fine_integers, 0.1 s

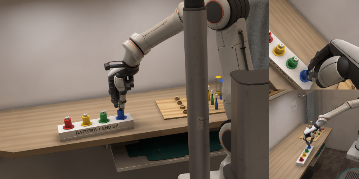R 537 358 105, 3 2 -100, 91 41 3, 4, tips 21 54 177, 33 79 178, 9 78 178, -15 60 82, -31 58 75. Camera -913 320 639, 95 -2 -31, -4 -100 -8
53748,35814,10450,16925,26313,524,382,2134,5357,17667,3325,7925,17798,871,7812,17798,-1455,6004,8215,-3114,5819,7491

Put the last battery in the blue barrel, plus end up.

53725,35733,9455,16917,26307,542,18,2098,5905,17460,3266,7570,17683,866,7582,17691,-1467,6005,8195,-3053,5821,7515
